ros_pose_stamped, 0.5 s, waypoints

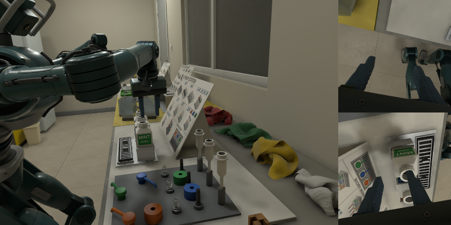R 441 -164 192, 4 22 -98, -99 11 -1, 40. L 343 287 252, 1 0 -100, -18 -98 0, 65. Base. Camera 241 -903 392, 33 91 -26, 93 -36 -5
right_pose: {position: {x: 0.4414, y: -0.1642, z: 0.1924}, orientation: {x: -0.665, y: 0.738, z: 0.069, w: 0.087}}
right_gripper: {position: 0.0402}
left_pose: {position: {x: 0.3433, y: 0.2868, z: 0.2521}, orientation: {x: 0.996, y: -0.088, z: 0.003, w: 0.001}}
left_gripper: {position: 0.0651}
base: {forward: 0.0000, left: 0.0000, turn_left: 0.000}

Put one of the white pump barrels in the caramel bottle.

right_pose: {position: {x: 0.5564, y: -0.3107, z: 0.1858}, orientation: {x: -0.818, y: 0.575, z: -0.007, w: -0.004}}
left_pose: {position: {x: 0.3438, y: 0.2864, z: 0.2521}, orientation: {x: 0.996, y: -0.088, z: 0.003, w: 0.001}}
